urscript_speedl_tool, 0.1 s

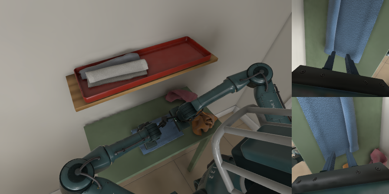R 139 774 496, -15 94 29, -43 -33 84, 32. L -21 775 415, -18 91 37, 40 41 -82, 32. Base. Camera 836, -1 75 67, 100 1 0

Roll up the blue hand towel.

speedl(in_tool([0.005, -0.063, -0.020, 0.45, 0.03, 0.00]), a=5) # right
rq_move(181) # right
speedl(in_tool([-0.005, 0.050, -0.026, -0.67, 0.03, -0.01]), a=5) # left
rq_move(181) # left
set_base([0.000, 0.000, 0.00])
